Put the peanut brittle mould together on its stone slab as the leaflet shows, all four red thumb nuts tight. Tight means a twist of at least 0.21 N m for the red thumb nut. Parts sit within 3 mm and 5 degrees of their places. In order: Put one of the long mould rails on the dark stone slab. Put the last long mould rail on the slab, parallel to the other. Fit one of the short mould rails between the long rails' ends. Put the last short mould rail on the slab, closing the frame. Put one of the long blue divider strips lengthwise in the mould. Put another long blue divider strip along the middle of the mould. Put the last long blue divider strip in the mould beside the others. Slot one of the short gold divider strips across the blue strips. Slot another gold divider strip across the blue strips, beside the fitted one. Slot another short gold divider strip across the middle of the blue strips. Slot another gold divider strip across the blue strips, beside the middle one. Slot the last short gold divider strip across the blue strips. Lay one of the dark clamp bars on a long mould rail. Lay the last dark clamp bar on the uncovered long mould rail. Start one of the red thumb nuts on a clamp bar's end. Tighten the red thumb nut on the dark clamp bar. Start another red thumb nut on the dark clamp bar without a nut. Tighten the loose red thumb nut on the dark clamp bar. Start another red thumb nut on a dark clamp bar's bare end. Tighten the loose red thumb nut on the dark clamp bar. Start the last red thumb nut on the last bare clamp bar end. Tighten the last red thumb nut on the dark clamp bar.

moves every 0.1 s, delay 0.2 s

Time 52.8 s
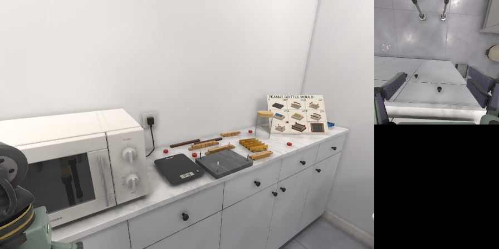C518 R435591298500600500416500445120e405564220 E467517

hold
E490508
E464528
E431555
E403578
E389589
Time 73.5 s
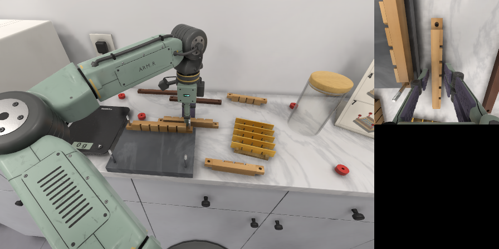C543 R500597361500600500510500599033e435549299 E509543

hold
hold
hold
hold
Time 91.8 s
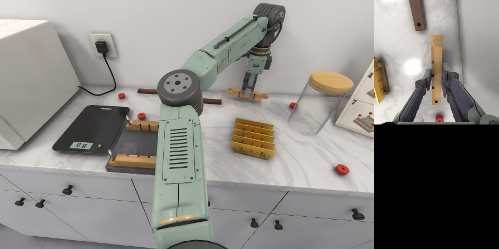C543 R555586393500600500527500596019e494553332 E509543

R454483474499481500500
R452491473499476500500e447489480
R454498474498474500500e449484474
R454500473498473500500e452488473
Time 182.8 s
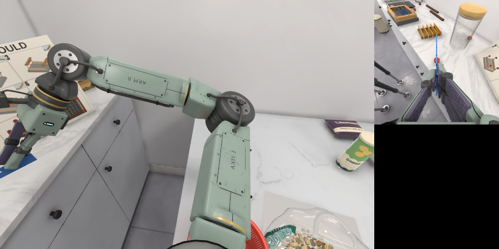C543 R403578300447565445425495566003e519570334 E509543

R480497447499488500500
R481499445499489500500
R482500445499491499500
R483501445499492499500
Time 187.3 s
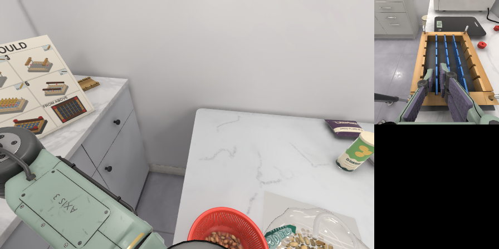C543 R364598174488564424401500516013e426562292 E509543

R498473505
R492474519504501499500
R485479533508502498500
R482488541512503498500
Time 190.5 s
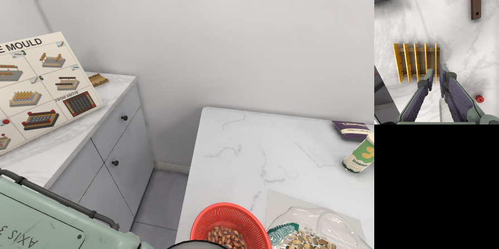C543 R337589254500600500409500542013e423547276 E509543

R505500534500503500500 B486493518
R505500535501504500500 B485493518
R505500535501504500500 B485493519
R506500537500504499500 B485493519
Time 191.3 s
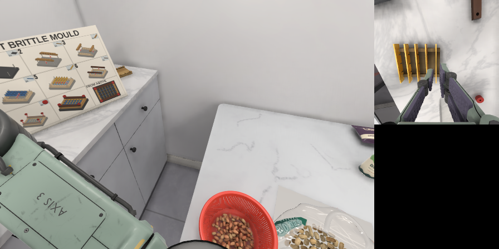C543 R342589284500600500414500551013e430547291 E509543

R507500531500503500500 B487494517
R507500530500503500500 B488494516
R507501527500503500500 B489494515
R508500525501503500500 B489495513
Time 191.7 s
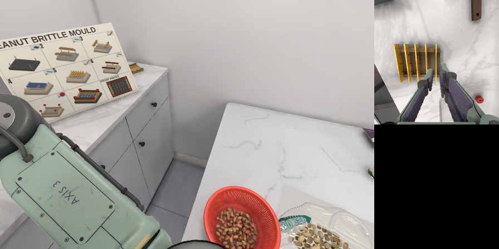C543 R345589298500600500417500555013e434548296 E509543

R506500520501502500500 B491496511
R505500517500502500500 B492496510
R504500515 B494497509
R503500511500501500500 B495498506
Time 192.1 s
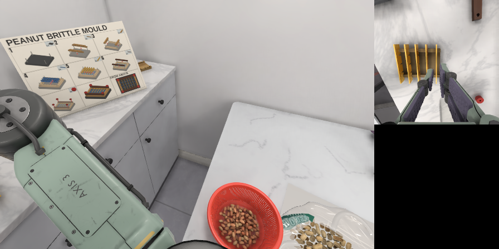C543 R348589307500600500419500558013e436548299 E509543

R502500507 B497499504
hold
R502499502
R502500503500501500500 B500500501
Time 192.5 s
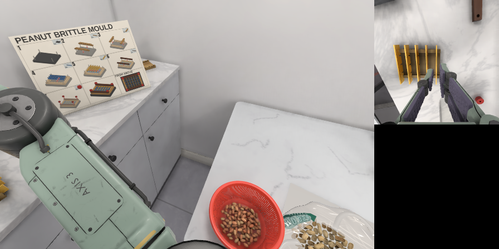C543 R349589310500600500419500559013e437548300 E509543

R502500504 B500500502
R503500503 B500500503
R504500504500501500500 B500500504
R505500505 B500500505
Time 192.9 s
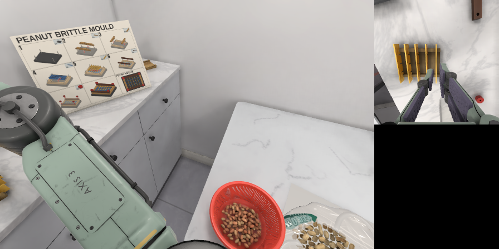C543 R350589311500600500420500560013e438548301 E509543

R506500506500501500500 B500500507
R507500507500502500500 B500500507
R507500507 B500501508
R508500509500502500500 B501501509
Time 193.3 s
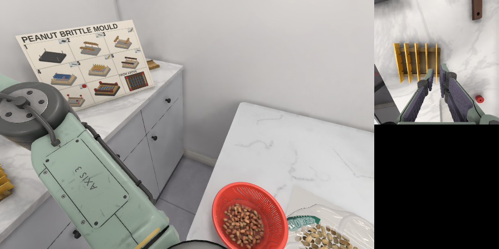C543 R353589314500600500421500561013e441547304 E509543

R509500510500502500500 B501501510
R511500510500502500500 B500500511
R512500511500502500500 B500500512
R512500511500503500500 B500500513
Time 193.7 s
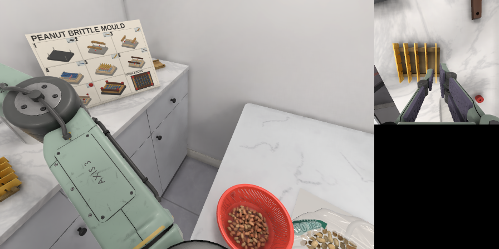C543 R357589318500600500423500564013e445547308 E509543

R513500513500503500500 B501501514
R515500513500503500500 B501501515
R515500513500503500500 B501501515
R516500514499503499500 B500501516
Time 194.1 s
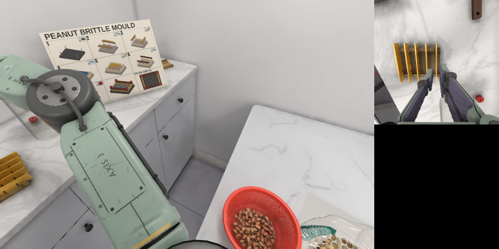C543 R362589323500600500426499567013e451546312 E509543

R517499515499504499500e516494507 B500501517
R518500515500504500500e518494509 B500501517
R519500515500503500500 B501501518
R520500516500503500500 B501501519
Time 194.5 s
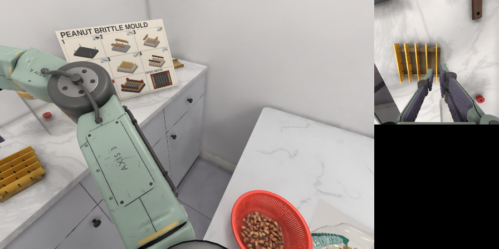C543 R370589329500600500429500571013e458544316 E509543

R521500516500504500500 B501501520
R522500516500505500500 B501501520
R522500515500504500500 B501501520
R524500516500504500500 B501501522
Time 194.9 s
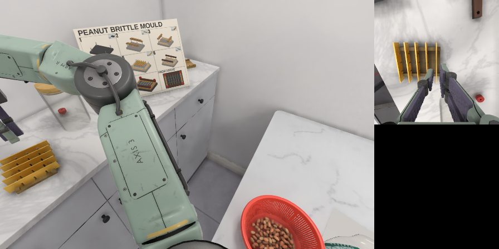C543 R379589336500600500434500575013e467543321 E509543

R525500516500505499500 B500501522
R525500516500505499500 B500502523
R526500516499504500500 B501502523
R527500517499505500500 B501501524
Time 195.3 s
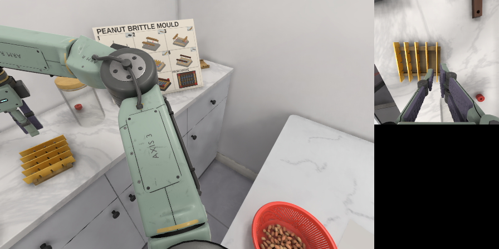C543 R389589343500600501439500579013e476542324 E509543

R528500516500505500500 B501501523
R528499514500505500500 B501501524
R528500515500505500500 B501501524
R529501515500505499500 B501501525
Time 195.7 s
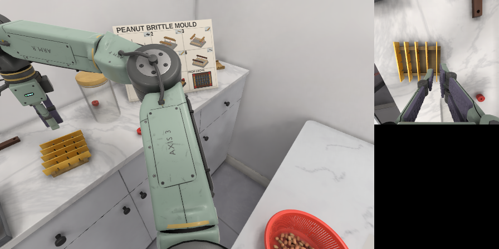C543 R401589350499600500445499583013e488541326 E509543

R531500514500505499500 B501502525
R530499513500505500500 B501502525
R531500514500505500500 B501502526
R532500513499505500500 B501501526
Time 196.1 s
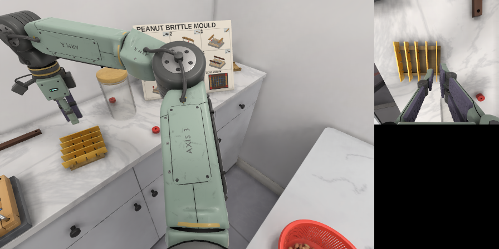C543 R414589356500600500451499587013e499540327 E509543

R532500512499505499500 B500501526
R532500511500505499500 B500501525
R532500511500505500500e526495495 B501502526
R532500510500505500500 B501502525
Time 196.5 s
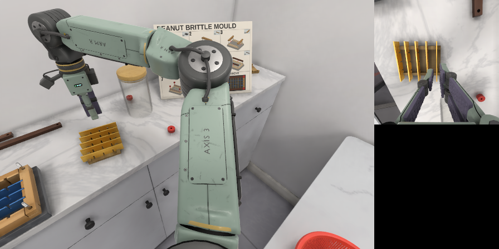C543 R428589361500600500458500591013e510540326 E509543

R533500510500506500500 B501501526
R533500509500506500500 B501501526
R534500508500505500500 B501501526
R532501508499505499500 B501502525
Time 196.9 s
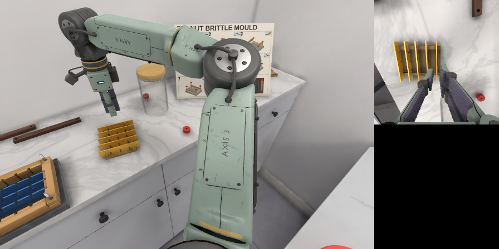C543 R442589365499600500465499594013e522538324 E509543

R532500507499505499500 B501502525
R531500506500505500500 B501501524
R533500505500505500500 B501501525
R532500504500505500500 B501501524
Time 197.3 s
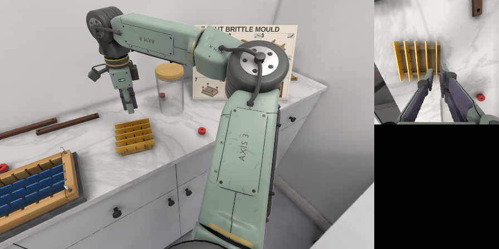C543 R456589368500600500472500596013e532538320 E509543

R531500504500505500500 B501501524
R530500504500504500500 B500501523
R530500503500504500500 B500502523
R529500502500505499500 B501502522
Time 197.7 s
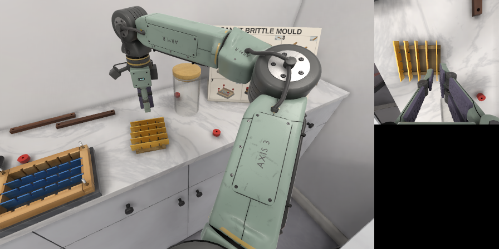C543 R469589370499600500479500598013e541539316 E509543

R529500502500505499500 B501501522
R529500502499504500500 B501501521
R528500501499504500500 B501501521
R526500501500504500500 B501501520
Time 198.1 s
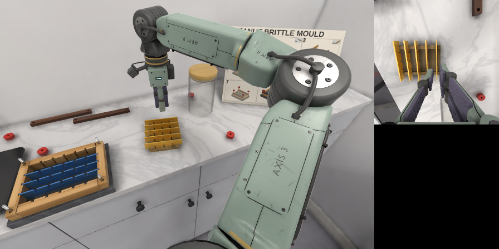C543 R481589370500600500486500599013e549539311 E509543

R526500500500504500500 B500501520
R526500499500504500500 B500501519
R523500499500504499500 B501501518
R522500500500504499500 B501501517
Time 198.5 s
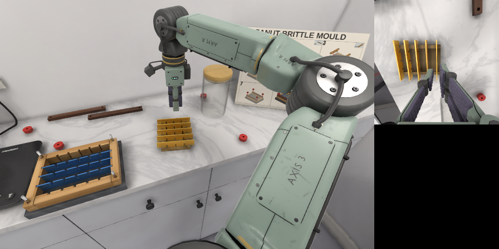C543 R492589370499600500492500600013e556539306 E509543

R522500499500503500500e510497488 B501501517
R521499498500503500500 B500501516
R520499498500503500500 B500501515
R518500499500503500500 B500501514
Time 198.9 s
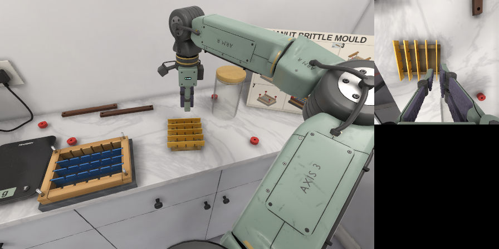C543 R502589370500600500497500600013e560539301 E509543

R518501499500503500500 B501500513
R516500498500502500500 B501500512
R515500498500502500500 B501501511
R513500498500502500500 B500501510
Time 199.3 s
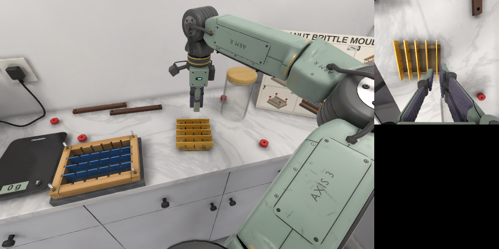C543 R509589369500600500501500600013e564539297 E509543

R512500498500502500500 B500501510
R512500498500502500500 B500500509
R510500499 B500500508
R509500499499501499500 B500500507
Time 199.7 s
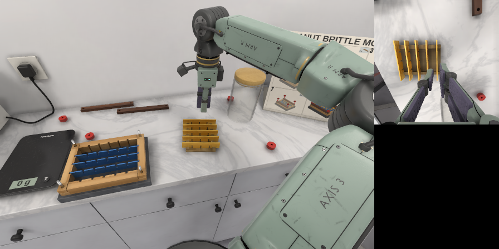C543 R515589368500600501504499600013e566539295 E509543

R507500499 B500501506
R506500499500501500500 B501500505
R505500499 B501500504
R504500499500501500500
